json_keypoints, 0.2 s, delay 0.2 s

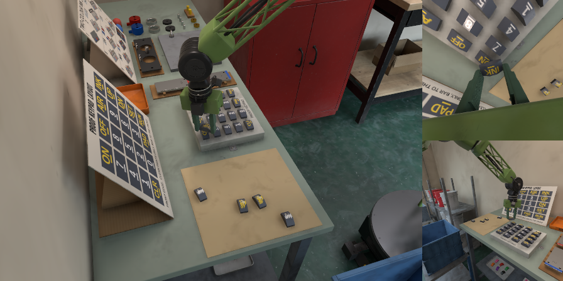R 990 -65 921, -9 4 -100, -91 41 9, 40. Base. Camera 1039 675 1613, -6 -71 -70, -100 9 0
{"arm": {"points": [1000.6, -69.9, 1040.9, 1017.6, -77.5, 918.6, 963.3, -53.1, 924.2]}, "base": [0.0, 0.0, 0.000]}

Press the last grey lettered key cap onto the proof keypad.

{"arm": {"points": [1014.8, -188.7, 1037.8, 1023.1, -202.0, 916.3, 995.9, -160.4, 920.1]}}
